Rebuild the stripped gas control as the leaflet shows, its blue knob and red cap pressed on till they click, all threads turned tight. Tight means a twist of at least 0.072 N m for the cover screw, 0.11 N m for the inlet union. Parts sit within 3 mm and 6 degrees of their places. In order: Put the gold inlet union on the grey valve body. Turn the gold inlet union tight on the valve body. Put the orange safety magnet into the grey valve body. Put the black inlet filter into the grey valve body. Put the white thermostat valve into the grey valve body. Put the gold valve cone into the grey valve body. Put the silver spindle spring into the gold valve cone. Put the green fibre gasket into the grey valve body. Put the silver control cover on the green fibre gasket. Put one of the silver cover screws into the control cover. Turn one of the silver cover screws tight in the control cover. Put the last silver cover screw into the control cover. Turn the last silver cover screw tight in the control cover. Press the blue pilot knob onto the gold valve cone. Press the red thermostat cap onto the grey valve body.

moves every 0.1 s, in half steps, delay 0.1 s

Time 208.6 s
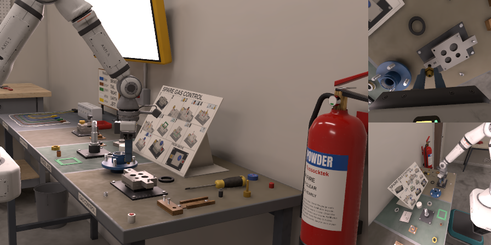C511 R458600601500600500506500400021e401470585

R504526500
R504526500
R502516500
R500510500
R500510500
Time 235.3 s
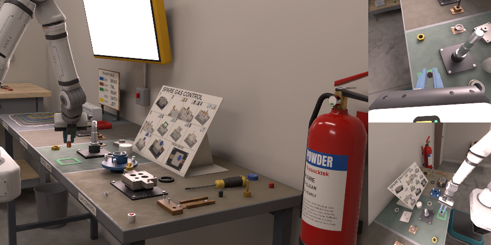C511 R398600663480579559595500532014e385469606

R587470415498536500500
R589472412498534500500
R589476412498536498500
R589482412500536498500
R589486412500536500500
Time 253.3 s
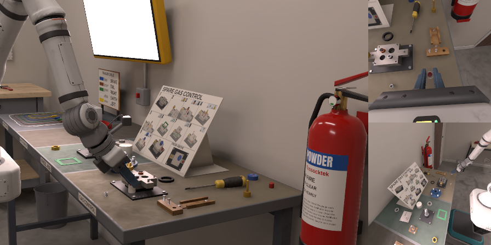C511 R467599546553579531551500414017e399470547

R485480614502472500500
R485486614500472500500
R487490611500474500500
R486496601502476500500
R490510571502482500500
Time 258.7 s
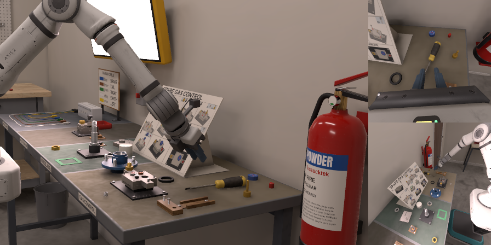C511 R516592581548574547570500428024e422485562

R611512485504508496500
R603516486504508496500
R593520486502506496500
R563530491502504496500
R530536498
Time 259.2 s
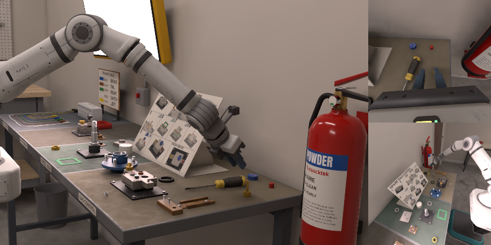C511 R545596576552572546566500425024e437504560

R508524499
hold
R500500500
hold
hold
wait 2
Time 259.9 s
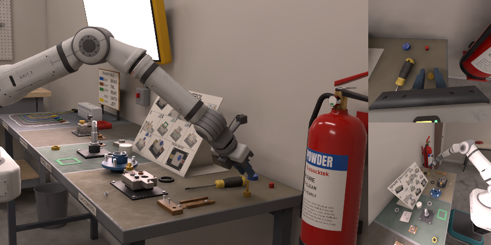C511 R549601576554571546565500424024e440510559

hold
R504512506
R511524507
R508532505
R504530502
R500526500
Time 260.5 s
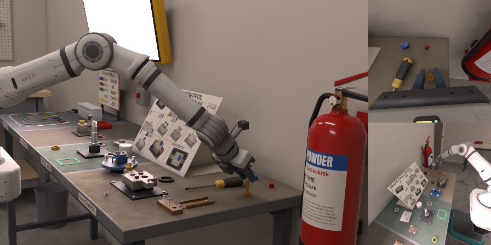C511 R551606577553571546565500424024e442514560

R498524500
R500516500
hold
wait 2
R500498498500502500477
hold
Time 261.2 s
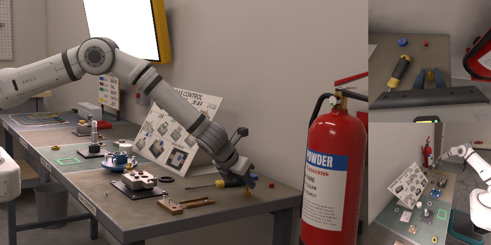C511 R551610577554571546565500424024e443517560

R498500500
hold
hold
hold
hold
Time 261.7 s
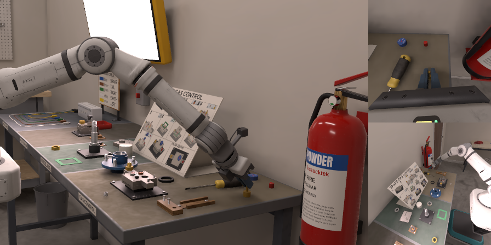C511 R551610577554571545564500423006e443516560

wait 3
R492476501
R478454502500498500500
R442448501500496500500
R408458502500496500500
R390464503500494500500
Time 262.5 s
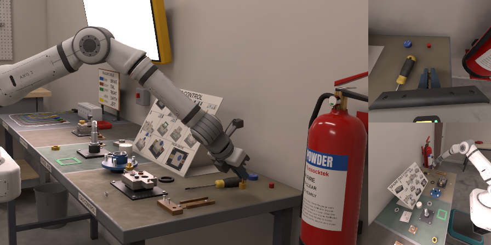C511 R545603577554571546565500424006e439507560

R384470505500494500500
R382472506500494500500
R382474506500494502500
R382474508500492502500
R382476508500492502500
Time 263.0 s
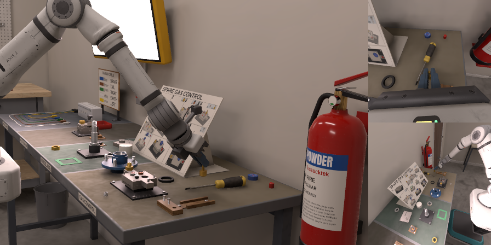C511 R514595579552570548569499427006e422485560

R380480510500492500500
R381486512500490500500
R385494515500488502500
R395502517500488502500
R427518510
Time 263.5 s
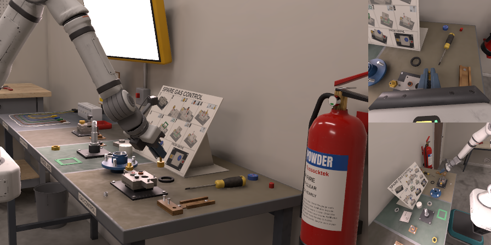C511 R482590582548571552574500433006e405471561

R462530505500496500500
R488524503
hold
R498500500
hold
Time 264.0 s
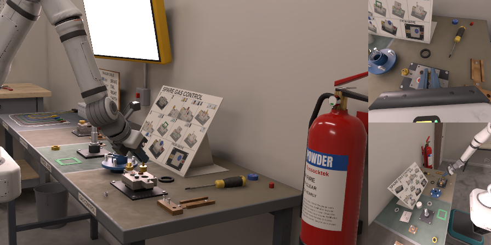C511 R471595584546571554577500436006e404471560

hold
hold
hold
hold
R504514506
R509526511498500502500
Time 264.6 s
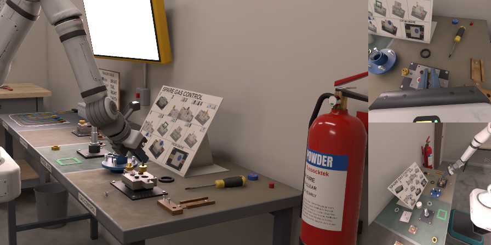C511 R471595584546571554577500436006e404471560

R509526509
R502516504
R498510500
R498510500
hold
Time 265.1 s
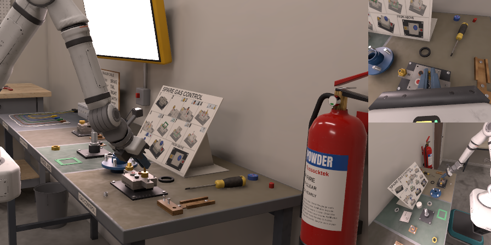C511 R473600585545571554577500436006e409474561

R500502500
hold
hold
R500508500
R500514500
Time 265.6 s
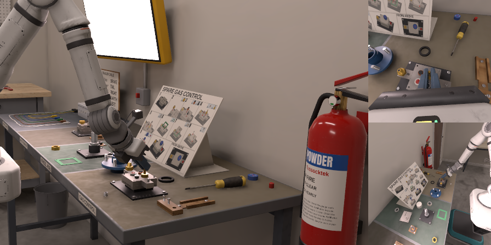C511 R473601585545571554577500436006e410474561

R500512500
hold
R500502498500500500500
hold
R500500500
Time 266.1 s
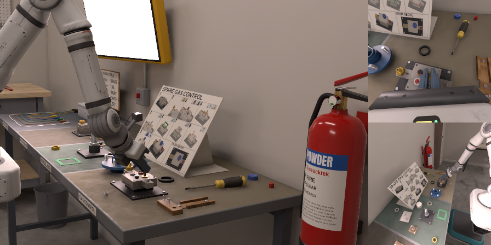C511 R473603585545571554577500436006e411476560

hold
hold
hold
R500500500500500500510
R500500500500500500508
hold
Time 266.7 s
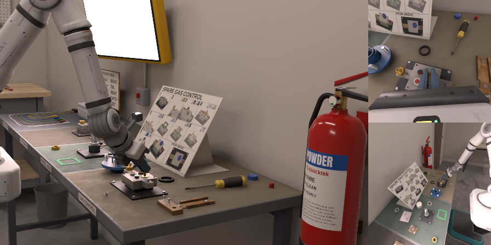C511 R473603585545571554577500436006e411476560

hold
hold
hold
R500482500
R498462498500498500500
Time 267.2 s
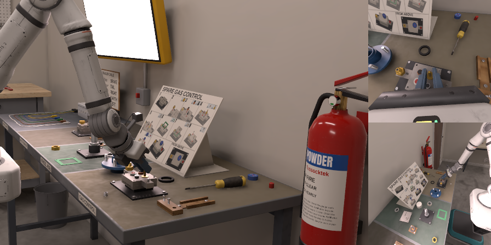C511 R473603585545571554577500436014e411476560

R483444491500494500500
R466440483498488502500
R435456465496476502500
R406480450494466504511
R399506444494464504500
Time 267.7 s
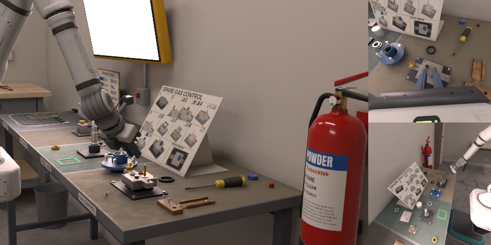C511 R462590580537573558585499447014e398467559

R410530451494466504500
R439552469496476502500
R468562483498488502500
R485562493
R494554498500498500500
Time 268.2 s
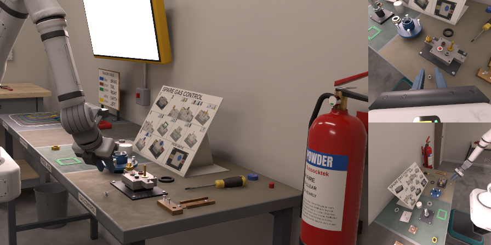C511 R445601571522575562594500466025e399470550

R498532500
hold
R500500500498500500500
hold
hold
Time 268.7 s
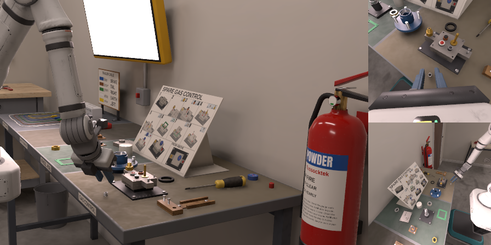C511 R445606571522576562594500466025e405474547

hold
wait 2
R500512502
R500526504
R500534506
R498536506
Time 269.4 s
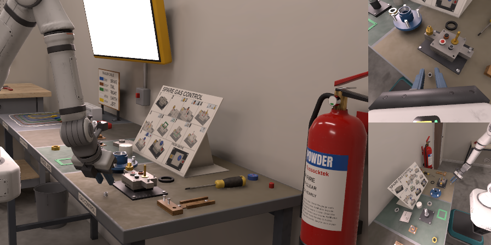C511 R445609571522576562594500466025e408476546

R498530504
R500522502
R500512500
hold
hold
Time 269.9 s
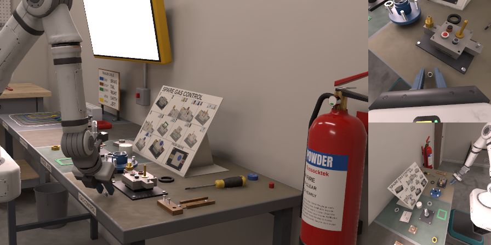C511 R445616572522576562594500466025e414481544

R500500500502500500484
hold
hold
hold
hold
